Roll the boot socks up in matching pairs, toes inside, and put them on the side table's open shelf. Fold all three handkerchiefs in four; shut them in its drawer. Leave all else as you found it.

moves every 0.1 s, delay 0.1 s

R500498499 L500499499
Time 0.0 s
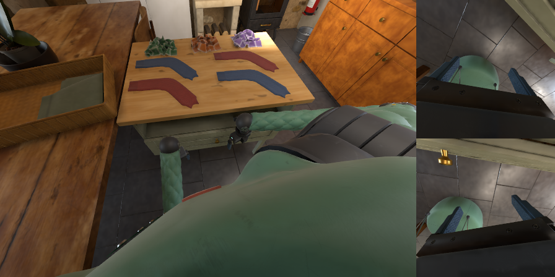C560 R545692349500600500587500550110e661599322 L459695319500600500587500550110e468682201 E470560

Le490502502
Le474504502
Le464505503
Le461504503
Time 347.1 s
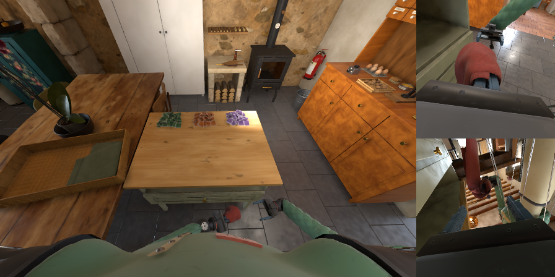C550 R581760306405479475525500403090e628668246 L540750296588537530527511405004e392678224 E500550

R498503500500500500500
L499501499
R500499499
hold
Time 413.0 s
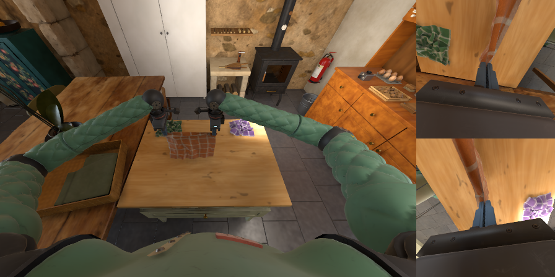C551 R508643372499600500501500600002e627609334 L443643372501600501500501400002e340609300 E500550

R483487467e490482515 L478486466
R483491466 L478491466
R482494464e485494511 L478494465
R482497464e484487514 L478496464
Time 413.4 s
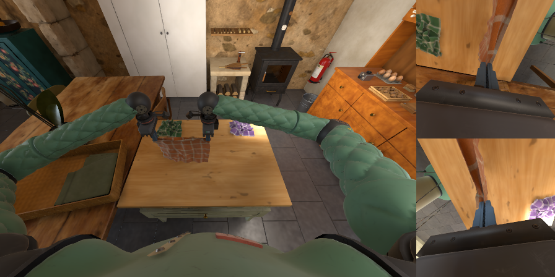C551 R499639358499600500501500600002e623604339 L434639358501600501500501400002e329603288 E500550

R482498465e482492513 L478496465
R484498469 L480498469
R487499472 L483498473
R492499480e487499506 L488499480
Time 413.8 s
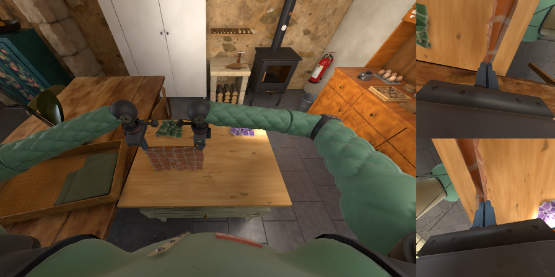C551 R492638345499600500501500600002e616603344 L426638345501600501500501400002e321594276 E500550

R496500488e493492507 L492499489
Re496493505 L496499495
hold
hold
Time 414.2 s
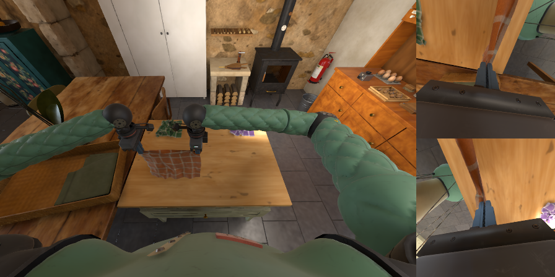C551 R490638342499600500501500600002e615601345 L424638342501600500500500400002e319592273 E500550

hold
hold
hold
hold
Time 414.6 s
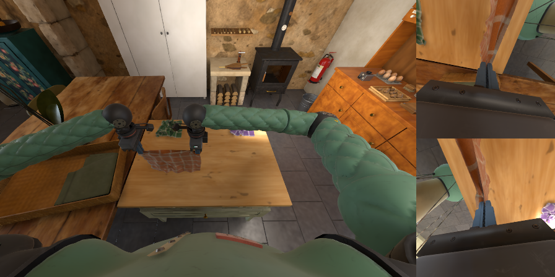C551 R490638342499600500501500600002e615601345 L424638342501600500500500400002e319592273 E500550

hold
hold
hold
hold
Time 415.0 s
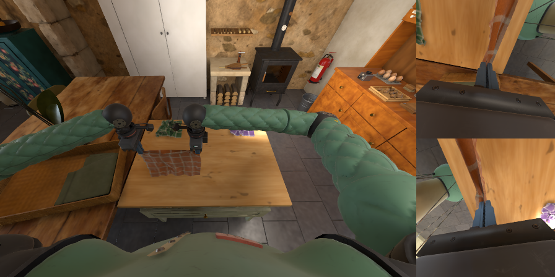C551 R490638342499600500501500600002e615601345 L424638342501600500500500400002e319592273 E500550

hold
hold
hold
hold
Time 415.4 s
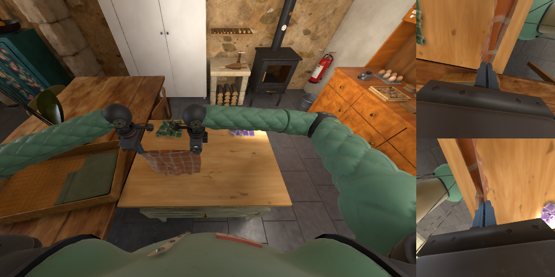C551 R490638342499600500501500600002e615601345 L424638342501600500500500400002e319592273 E500550

hold
hold
hold
hold
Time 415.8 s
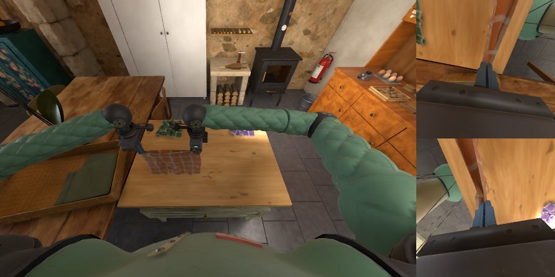C551 R490638342499600500501500600002e615601345 L424638342501600500500500400002e319592273 E500550

hold
hold
hold
hold
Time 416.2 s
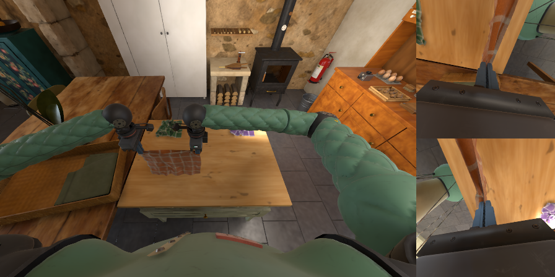C551 R490638342499600500501500600002e615601345 L424638342501600500500500400002e319592273 E500550

hold
hold
hold
hold
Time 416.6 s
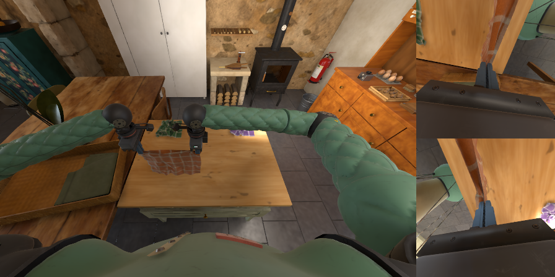C551 R490638342499600500501500600002e615601345 L424638342501600500500500400002e319592273 E500550

hold
hold
hold
hold
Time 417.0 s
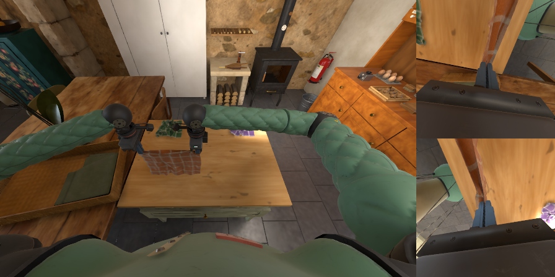C551 R490638342499600500501500600002e615601345 L424638342501600500500500400002e319592273 E500550

hold
hold
hold
hold
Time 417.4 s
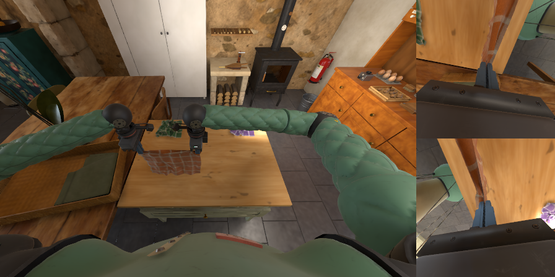C551 R490638342499600500501500600002e615601345 L424638342501600500500500400002e319592273 E500550

R502501499 L499501500
R501504498 L499504500500500502500
R501509497 L500509499
R501514497 L501513498
R501518497500500499500 L501517498
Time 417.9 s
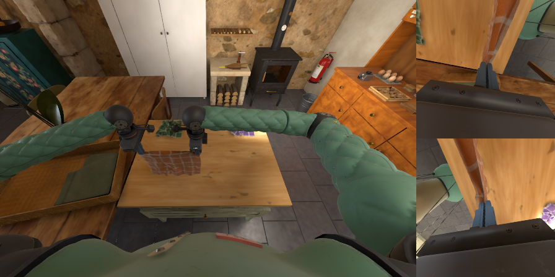C551 R489641341500600500501500600002e614603344 L424641341500600500500500400002e319594273 E500550

R501520497 L501520498500501501500
R501520497500500499500 L500520498
R501516498 L500516498
R502512498 L500511498
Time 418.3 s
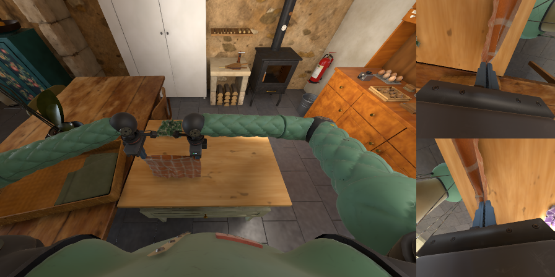C551 R489649340501600500501500600002e614607343 L424649341499600500499500400002e320596272 E500550

R502507498 L501506499
R502503499 L501503499
hold
hold
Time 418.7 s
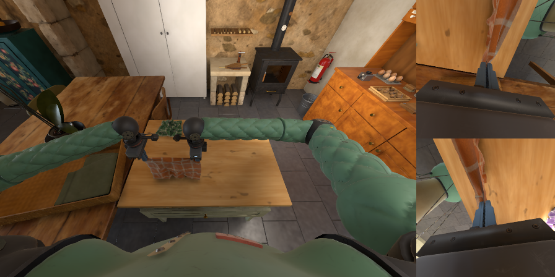C551 R489652340501600500501500600002e614608342 L425652340499600500499500400002e320597271 E500550

hold
hold
hold
hold
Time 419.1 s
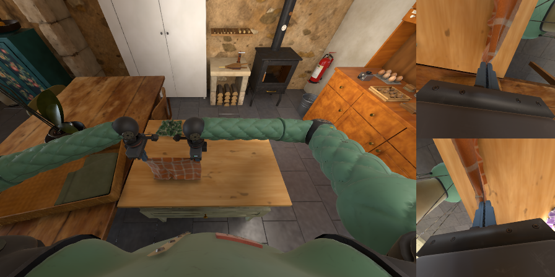C551 R489652340501600500501500600002e614608342 L425652340499600500499500400002e320597271 E500550

hold
hold
hold
hold
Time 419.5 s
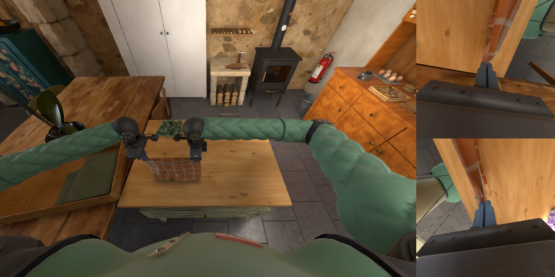C551 R489652340501600500501500600002e614608342 L425652340499600500499500400002e320597271 E500550

hold
hold
R501498499 L500497499
R501495498 L500494498
R501490497 L501489497
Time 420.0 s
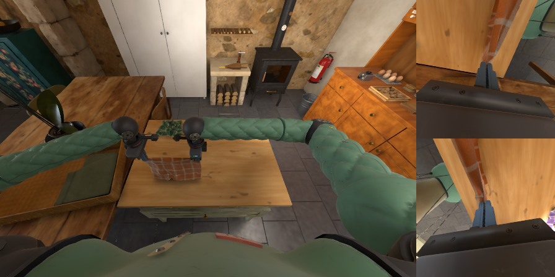C551 R489651339501600500501500600002e614608342 L425651340499600500499500400002e320597271 E500550

R501485495 L502485495
R500482492 L502482492500499500500
R500482489500500500500 L502481490
R500484489 L502484488
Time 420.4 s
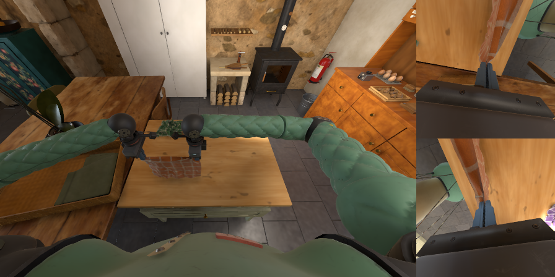C551 R489644336501600500501500600002e613606344 L425644337500600500499500400002e319594271 E500550

R500488489 L502487488
R501493490 L501492490
R501496492 L501496493
L501498496
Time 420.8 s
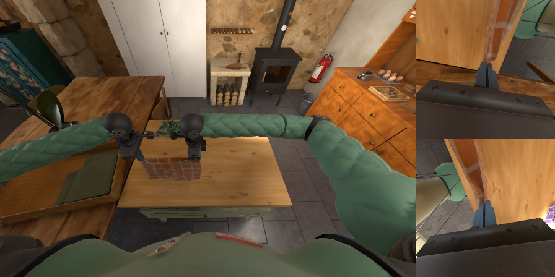C551 R489641333501600500501500600002e612605345 L425641333500600500499500400002e318592270 E500550

hold
hold
hold
hold
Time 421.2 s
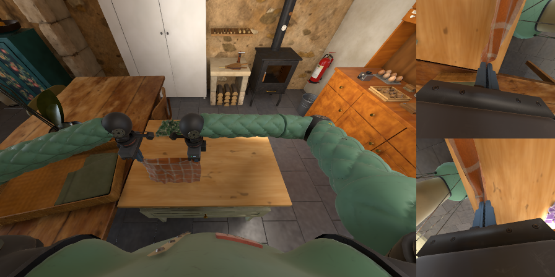C551 R489641333501600500501500600002e612605345 L425641333500600500500500400002e318592269 E500550

R501498498
R502498498 L502498498
hold
hold
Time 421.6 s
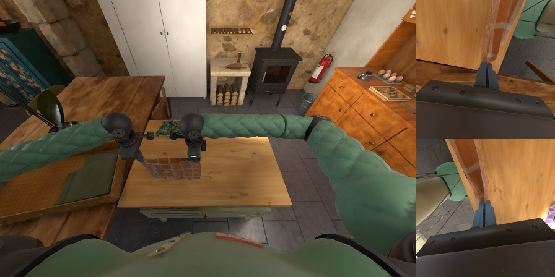C551 R489641332501600500501500600002e612605345 L426641333500600500500500400002e318592270 E500550

L501499499
hold
hold
R502500501 L501500501
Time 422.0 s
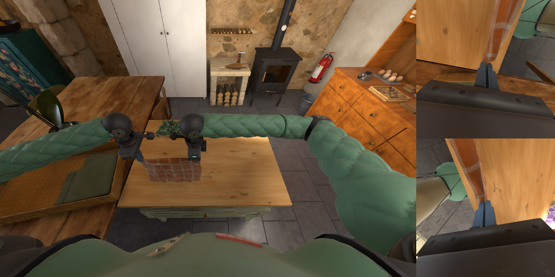C551 R489641332501600500501500600002e612605345 L425641333500600500500500400002e318592270 E500550

R501503504 L501502504501500500500
R501507509 L501506510
R501510514501500501500 L501510514
R501513519 L502514518
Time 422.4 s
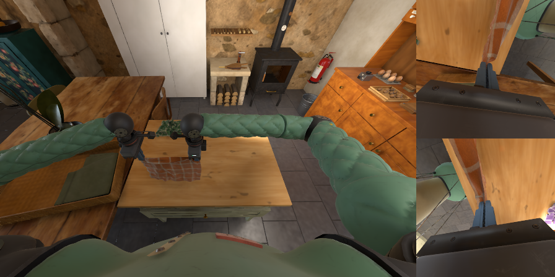C550 R489644337500600500501500600002e613606344 L426644337500600500500500400002e319594271 E500550

R501515522 L501516521
R501517522 L501516522
R501517521 L501516521
R501517520 L501517521
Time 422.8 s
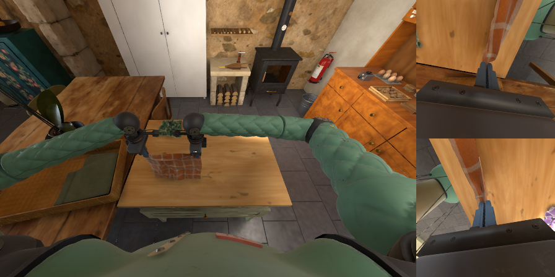C551 R489652346500600500501500600002e614607343 L426652347500600500500500400002e322600275 E500550

R502517520 L501517521
R502518521 L501517521
R501518521 L501517520
R501517520e496501501 L501517520
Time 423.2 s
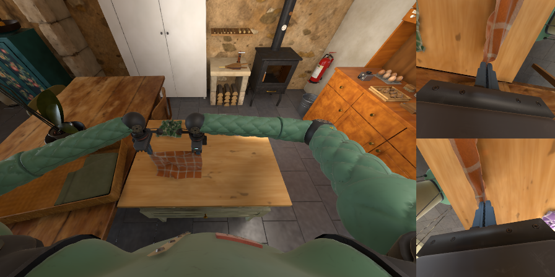C551 R489660355500600500501500600002e614609342 L426660356500600500500500400002e326605279 E500550

R501517521 L501517521
R501517521 L501517521
R501518521 L501518521
R501517521 L501517521
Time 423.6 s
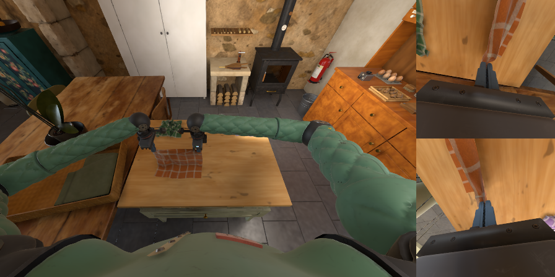C551 R489668365500600500501500600002e613610341 L426668366500600500499500400002e330610283 E500550

R501517521 L500517521
R501517521 L501517521
R501517521 L501517521
R501517521 L501516521
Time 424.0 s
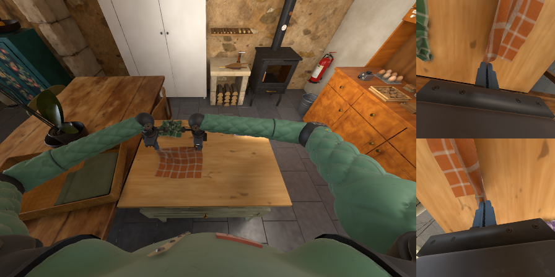C551 R489676374500600500501500600002e611612341 L426676375500600500500500400002e335614287 E500550

R501517522 L501516522
R501516522 L501515522
R501516522 L501515521
R501516522 L501516522e515508516
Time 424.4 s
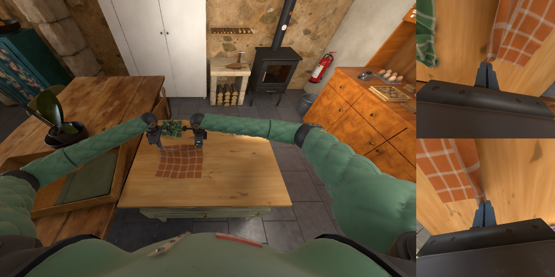C551 R489684384500600500501500600002e607614341 L426684385500600500500500400002e341619292 E500550

R501515521 L501515521
R501513519e486501504 L501513519
R501512516 L501512516
R501507511 L500507511
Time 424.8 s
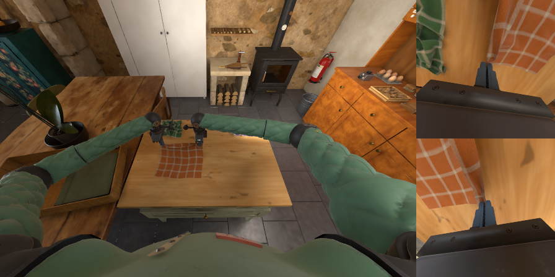C551 R489691393500600500501500600002e604614342 L426691393500600500500500400002e345621296 E500550

R501504506 L501504506
R501500503
L501499500
hold
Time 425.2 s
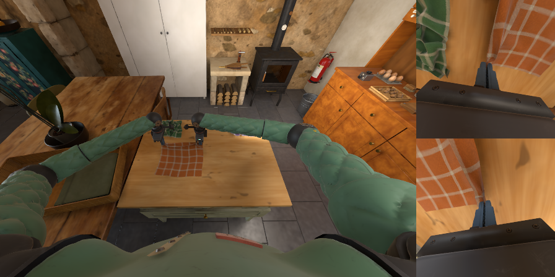C551 R489693395500600500501500600002e603615342 L426693395500600500500500400002e346622297 E500550

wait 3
R501498497 L500497497
R501496494 L500495495500501500500
R501494490 L500493491
R500492486 L501492487
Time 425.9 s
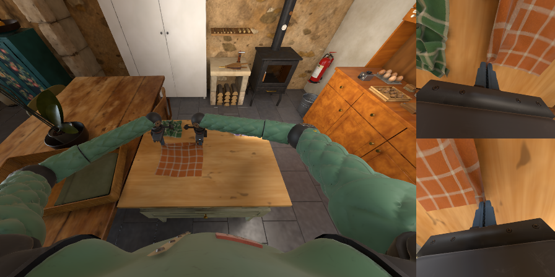C551 R489692393500600501501499600002e604615342 L426692394500600500499500400002e345621296 E500550

R500491482499501500500 L501491483500501500500
R500491479 L500491481
R500492478 L499492479500501500500
R501495478500501499500 L500494479
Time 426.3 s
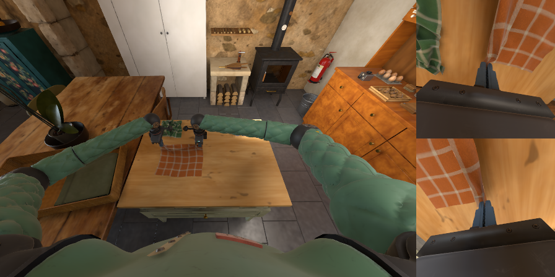C551 R488689386500600500502500600002e606615341 L425689387500600501498501400002e341619292 E500550

R501498477 L501497479500501500500
R500500476 L500499479
R500501477500501500500e501504498 L500501479499501500500
R500502477 L499503479
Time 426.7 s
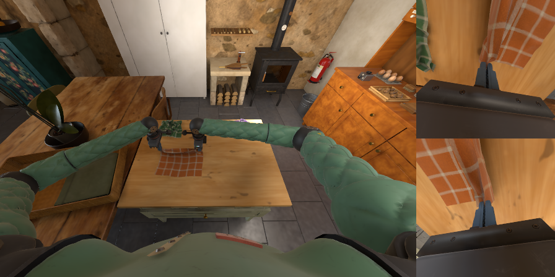C551 R488689376500600500503500600002e608617339 L425688379500600501497501400002e337618287 E500550

R500504478 L499505479500501500500
R500507477 L500506479
R501507478500501500500 L500507479
R501508479 L499508480
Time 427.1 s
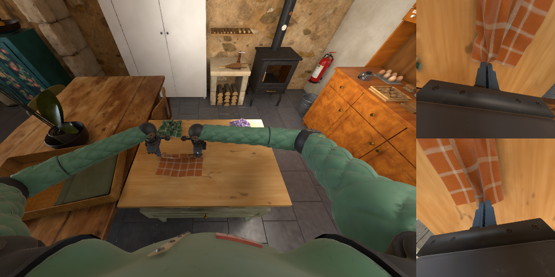C551 R488691367500600500504500600002e610620337 L425691370500600500495500400002e334617282 E500550

R501510479 L500510480
R501511480 L500510481
R501510483 L500509483500501500500
R500508485 L500507486
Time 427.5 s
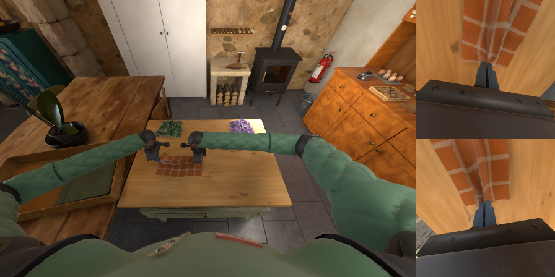C551 R488695360500600500505500600002e610623335 L424695363500600500495500400002e333617279 E500550

R500505489 L500504490
R501502493 L500502494
L500501497
hold
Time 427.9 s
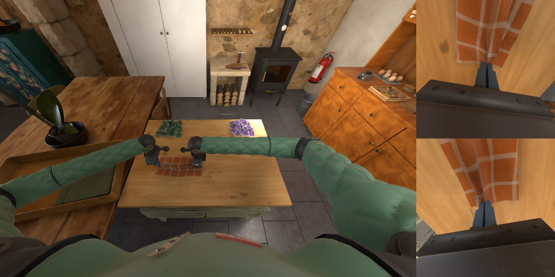C551 R488698355500600500505500600002e610625334 L424698359500600500495500400002e332617276 E500550

hold
hold
R501497501 L501497500
R501496503 L501495503
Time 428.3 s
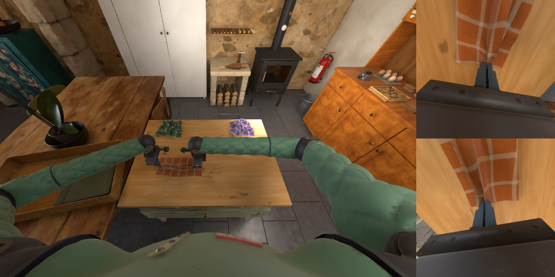C551 R488698355500600500505500600002e611625333 L424698359500600500495500400002e332617276 E500550

R501493507 L501492507
R501490511 L501489511
R501487515e496490508 L501487514
R501486516e496489509 L501485515500499501500
